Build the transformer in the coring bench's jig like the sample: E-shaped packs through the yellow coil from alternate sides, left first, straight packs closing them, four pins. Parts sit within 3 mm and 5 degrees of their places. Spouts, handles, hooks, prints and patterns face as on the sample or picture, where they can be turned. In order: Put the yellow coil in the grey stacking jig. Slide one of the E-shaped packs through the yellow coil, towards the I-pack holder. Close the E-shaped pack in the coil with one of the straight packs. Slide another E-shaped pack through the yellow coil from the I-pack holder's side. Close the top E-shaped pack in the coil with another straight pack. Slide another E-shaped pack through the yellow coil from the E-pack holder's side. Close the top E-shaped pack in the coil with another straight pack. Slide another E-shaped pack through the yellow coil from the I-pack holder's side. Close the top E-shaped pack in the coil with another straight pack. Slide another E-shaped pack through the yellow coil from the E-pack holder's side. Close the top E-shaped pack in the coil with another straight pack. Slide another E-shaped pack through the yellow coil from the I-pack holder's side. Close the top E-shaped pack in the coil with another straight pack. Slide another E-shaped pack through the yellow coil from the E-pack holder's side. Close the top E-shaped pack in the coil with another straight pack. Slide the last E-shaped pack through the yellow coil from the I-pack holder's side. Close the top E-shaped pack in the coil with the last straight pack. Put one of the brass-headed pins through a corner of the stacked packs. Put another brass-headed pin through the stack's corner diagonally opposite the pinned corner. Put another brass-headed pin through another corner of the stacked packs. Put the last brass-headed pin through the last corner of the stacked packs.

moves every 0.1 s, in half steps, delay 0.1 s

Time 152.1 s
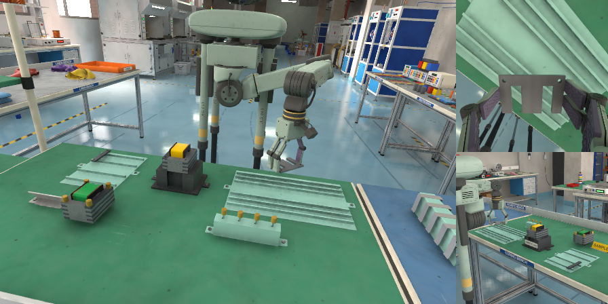C525 R548592436500600500409500459096e592530513

R388472501500582500500
R390472500500580500500
R391474502501578502500
R386472502501580502500
R389474503500580503500
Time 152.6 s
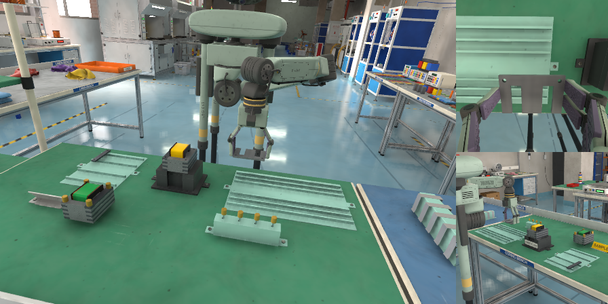C525 R519585436501600500405500531096e586529493

R386474502500582503500
R389478503500578500500
R386482505500582500500
R385486508500580500500
R385490511501580502500
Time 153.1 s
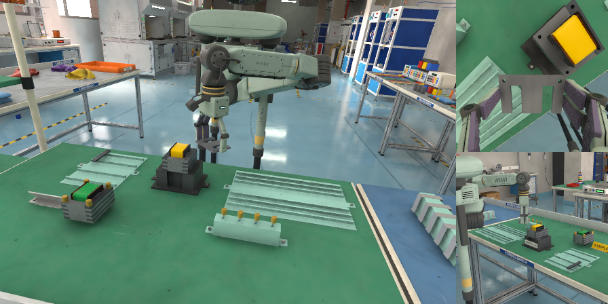C525 R486579438501600500458500591096e570529468

R388496511500578503500
R388498511500570503500
R388500511498558501500
R393502512500540500500
R405508511500522500500
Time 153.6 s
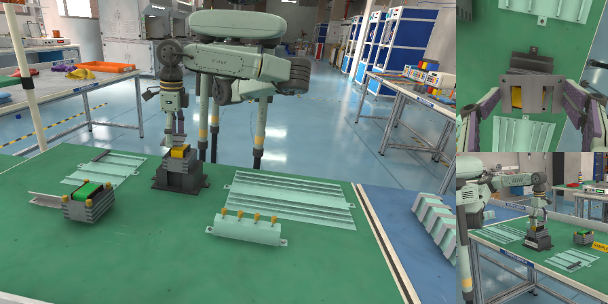C525 R459579441500600500511500599096e545530450

R436520506500508503500
R471532501500502503500
R505532497
R521526495
R520514498
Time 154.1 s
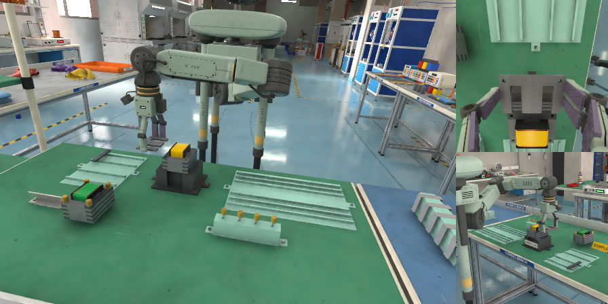C525 R449585442500600500518500598096e540532446

R512506499
hold
hold
hold
R509500499
R516502498
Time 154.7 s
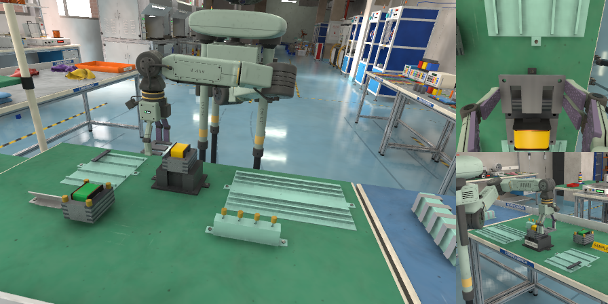C525 R451587442500600500518500598096e542533447

R525504497
R531502495
R539500492
R541498493
R541500493
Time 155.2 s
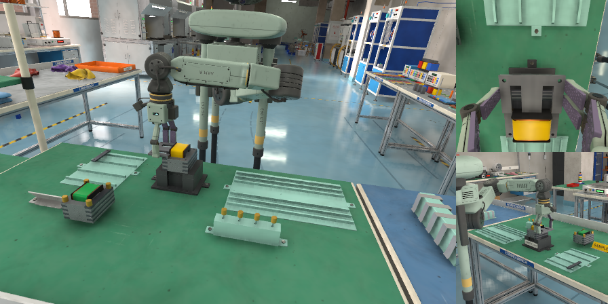C525 R460587440499600500518500598096e550534450

R540500494
R531500495
R522500497
R512500499
R506498498
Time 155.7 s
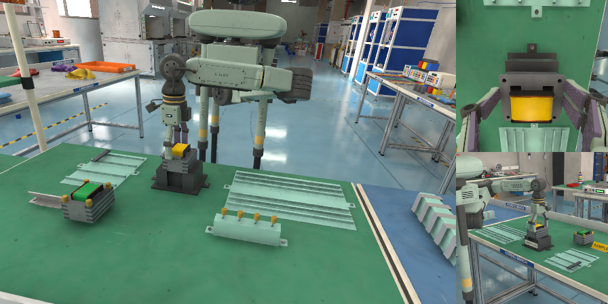C525 R467588439500600500518500598096e556536454

R504498499
R502500499
hold
hold
hold
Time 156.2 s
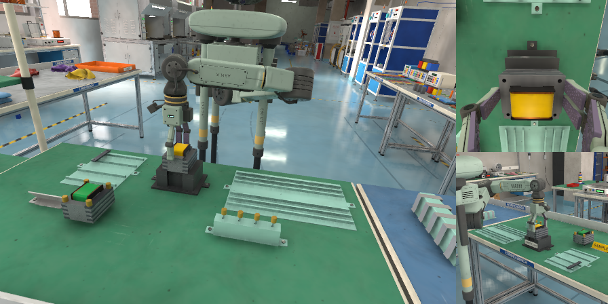C525 R468588439500600500518500598096e557536454

R500500500500500500510
R500500500500500500508
hold
hold
hold
